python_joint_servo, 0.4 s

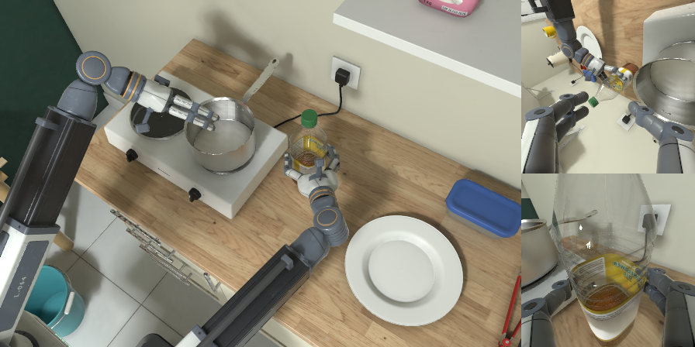R joints 10 92 208 68 -56 15, 839 -124 117, 70 66 -30, 69 -73 0, 83, tips 0 -52 146, 12 46 146, -12 50 146. L joints 6 117 199 49 -90 -90, 691 50 303, 37 -72 -58, 27 69 -68, 55, tips 0 37 146, 12 -35 147, -12 -35 147. Torso joints 566. Camera 307 -434 1067, 38 34 -86, 57 -82 -7
right.servo_j([0.183, 1.610, 0.208, 1.181, -0.985, 0.259])
right.gripper.move(0.083)
right.move_thumb(0.000, -0.052, 0.146)
right.move_index(0.012, 0.046, 0.146)
right.move_middle(-0.012, 0.050, 0.146)
left.servo_j([0.102, 2.042, 0.199, 0.857, -1.572, -1.566])
left.gripper.move(0.055)
left.move_thumb(0.000, 0.037, 0.146)
left.move_index(0.012, -0.035, 0.147)
left.move_middle(-0.012, -0.035, 0.147)
torso.move(0.566)

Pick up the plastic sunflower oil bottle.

right.gripper.move(0.062)
right.move_thumb(0.000, -0.018, 0.141)
right.move_index(0.012, 0.019, 0.143)
right.move_middle(-0.012, 0.023, 0.144)
left.servo_j([0.060, 2.064, 0.203, 0.778, -1.563, -1.764])
left.gripper.move(0.058)
left.move_thumb(0.000, 0.038, 0.146)
left.move_index(0.012, -0.037, 0.147)
left.move_middle(-0.012, -0.037, 0.147)
